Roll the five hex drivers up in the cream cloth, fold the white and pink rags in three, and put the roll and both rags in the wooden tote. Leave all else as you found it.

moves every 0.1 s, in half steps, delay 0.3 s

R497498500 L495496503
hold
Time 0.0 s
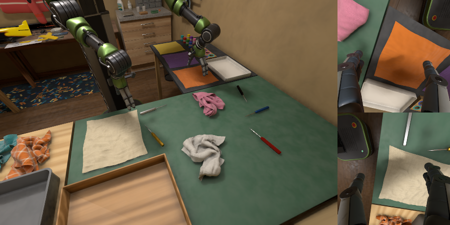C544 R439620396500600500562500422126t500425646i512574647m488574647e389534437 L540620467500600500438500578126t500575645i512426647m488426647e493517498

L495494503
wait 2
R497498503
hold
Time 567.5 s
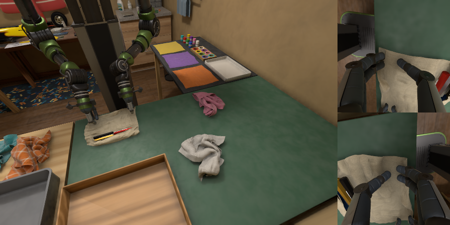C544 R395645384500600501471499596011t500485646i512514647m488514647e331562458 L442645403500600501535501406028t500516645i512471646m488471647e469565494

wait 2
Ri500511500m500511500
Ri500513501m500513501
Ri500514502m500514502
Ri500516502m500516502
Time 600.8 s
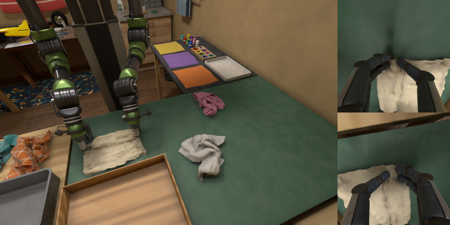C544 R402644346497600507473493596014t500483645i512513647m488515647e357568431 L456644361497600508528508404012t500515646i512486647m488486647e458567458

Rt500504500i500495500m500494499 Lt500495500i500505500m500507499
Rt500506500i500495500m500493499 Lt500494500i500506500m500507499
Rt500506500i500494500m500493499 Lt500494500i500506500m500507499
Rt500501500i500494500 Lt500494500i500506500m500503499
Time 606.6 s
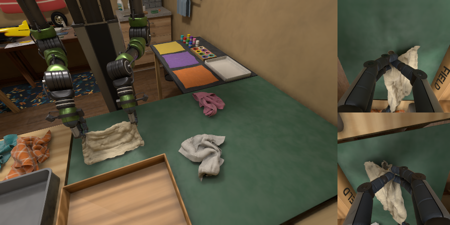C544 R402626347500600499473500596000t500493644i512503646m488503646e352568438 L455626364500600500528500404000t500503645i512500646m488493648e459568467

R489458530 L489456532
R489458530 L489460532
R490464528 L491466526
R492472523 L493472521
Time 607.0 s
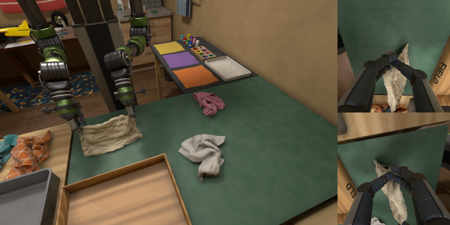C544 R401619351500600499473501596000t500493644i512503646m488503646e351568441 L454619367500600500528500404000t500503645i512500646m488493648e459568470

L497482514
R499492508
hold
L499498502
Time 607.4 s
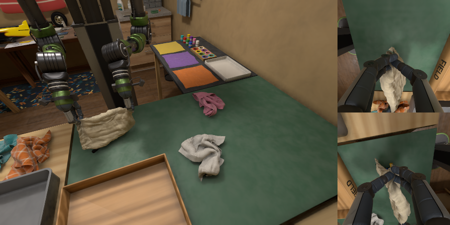C544 R400613355500600499473501596000t500493644i512503646m488503646e348568444 L452613372500600500528500404000t500503645i512500646m488493648e459568474

R499498502
hold
hold
hold
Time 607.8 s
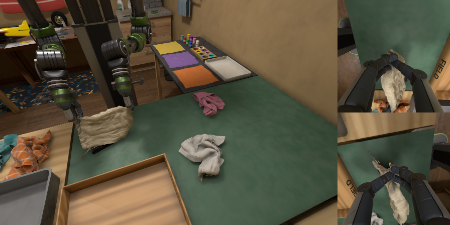C544 R400612356500600499473500596000t500493644i512503646m488503646e348568445 L452612372500600500528500404000t500503645i512500646m488493648e459568474

hold
hold
hold
hold
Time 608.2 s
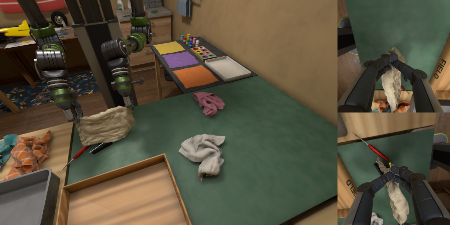C544 R400612356500600500473500596000t500493644i512503646m488503646e348568445 L452612373500600500528500404000t500503645i512500646m488493648e459568474

hold
hold
hold
hold
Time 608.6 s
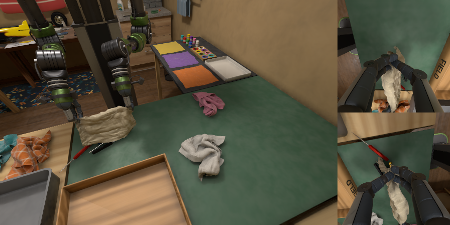C544 R400612356500600500473500596000t500493644i512503646m488503646e348568445 L452612373500600500528500404000t500503645i512500646m488493648e459568474

hold
hold
hold
hold
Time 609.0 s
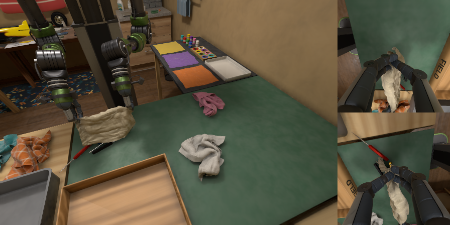C544 R400612356500600500473500596000t500493644i512503646m488503646e348568445 L452612373500600500528500404000t500503645i512500646m488493648e459568474

hold
R501490498498500499500 L501492498498500499500
R503482492496500499500 L503482492496500499500
R508468484492500497500 L508468484492500497500
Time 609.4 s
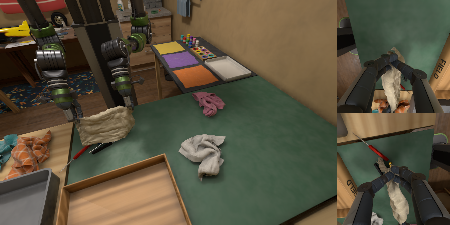C544 R400612356500600500473500596000t500493644i512503646m488503646e348568445 L452612373500600500528500404000t500503645i512500646m488493648e459568474

R510458478491500497500 L510458478491500497500
R511452474489500496500 L511452474489500496500
R512450472489500496500 L511450474489500496500
R513450469489500496500 L513450469489500496500
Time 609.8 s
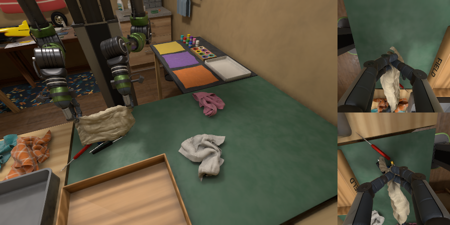C544 R400609354501600497473503596000t500493644i512503646m488503646e348568444 L453609371501600498528497404000t500503645i512500646m488493648e459568473

R517452464489500496500 L517452464487500495500
R520458456487500495500 L520458456487500495500
R522460448487500495500 L524462451487500495500
R525464447486500497500 L526464445487500495500
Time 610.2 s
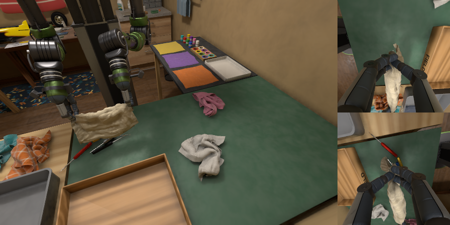C544 R402601349503600491473509596000t500493644i512503646m488503646e350568442 L455601366503600491528491404000t500503645i512500646m488493648e459568471

R526464445486500497500 L526464443487500495500
R526466445487500495500 L524466445487500495500
R526466445487500495500 L523466447487500495500
R521470452487500495500 L520470454489500496500
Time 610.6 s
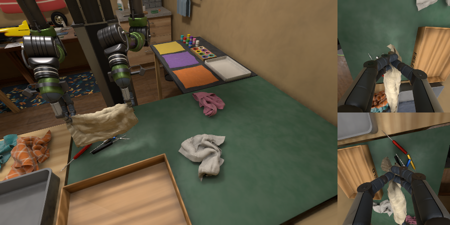C544 R406595340505599484474517595000t500493644i512503646m488503646e354568436 L459595357505599484528483405000t500503645i512500646m488493648e458568466

R516476465491500497500 L516476465491500497500
R509484480 L510484478
R505490491496500499500
R501496498 L503496499
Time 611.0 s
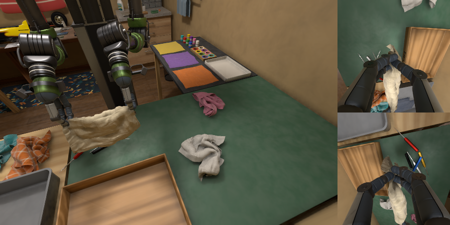C544 R410590331507597477474524593000t500493644i512503646m488503646e358568430 L462590348508597478527476407000t500502645i512500646m488493648e458568459

hold
hold
hold
hold
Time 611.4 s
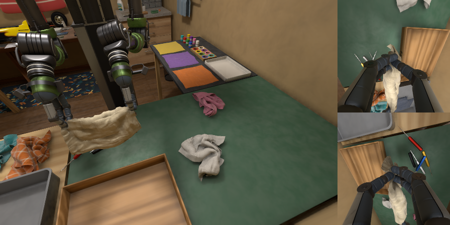C544 R411588329508596475474526593000t500493644i512503646m488503646e359568428 L463588346508597476527474407000t500502644i512500646m488493648e458567457

hold
hold
hold
hold
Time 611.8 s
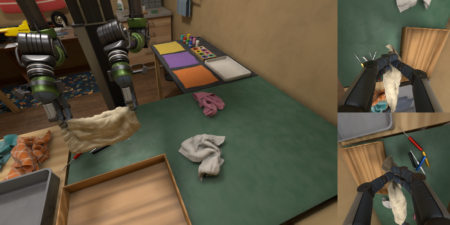C544 R411588329508596475474526593000t500493644i512503646m488503646e359568428 L464588346508597476527474407000t500502644i512500646m488493648e458567457

hold
hold
hold
B500502500
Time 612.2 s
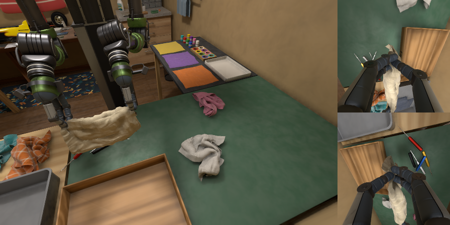C544 R411588329508596475474526593000t500493644i512503646m488503646e359568428 L464588346508597476527474407000t500502644i512500646m488493648e458567457

B500512500
B500527500
B500542500
B500551500
B500556501
B500554501
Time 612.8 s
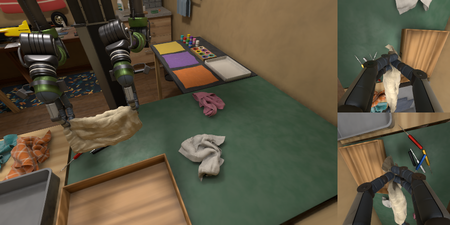C544 R414589330509596475475526593000t500493644i512503646m488503646e363568430 L466588347509597476527474407000t500502644i512500646m488493648e463567459

B500546500
B500533500
B500518500
hold
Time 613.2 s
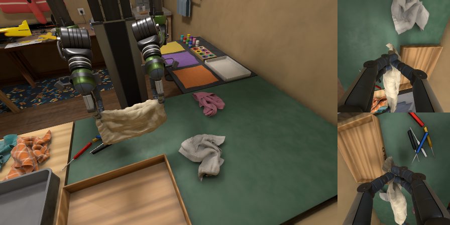C544 R439588338508596475474526593000t500493644i512503646m488503646e385568437 L491588355508597475527474407000t500502644i512500646m488493648e485567466

hold
hold
hold
hold
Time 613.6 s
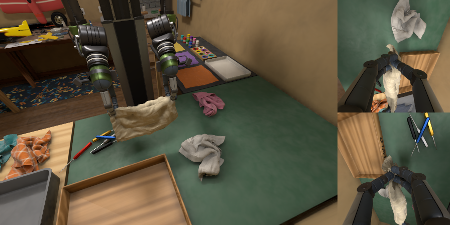C544 R447588341508596475474526593000t500493644i512503646m488503646e394568441 L500588358508597475527474407000t500502644i512500646m488493648e494567469

hold
hold
hold
hold
